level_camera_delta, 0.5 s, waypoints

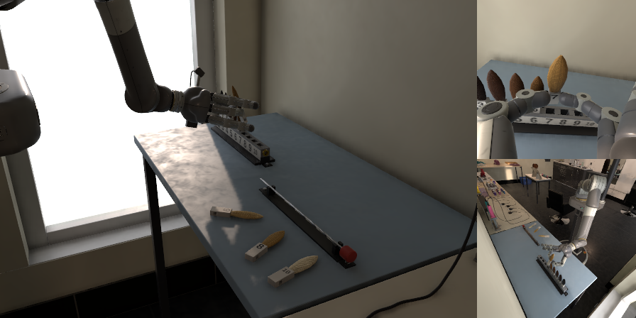R -5 383 1226, 91 27 33, 37 -14 -92, 12, tips 0 -22 158, 30 125 156, 0 14 160, -30 126 155. Camera 500, -1 40 92, 100 2 0

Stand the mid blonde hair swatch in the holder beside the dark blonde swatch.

R500531500497507499488t500508496i500502498m500487493r500500500
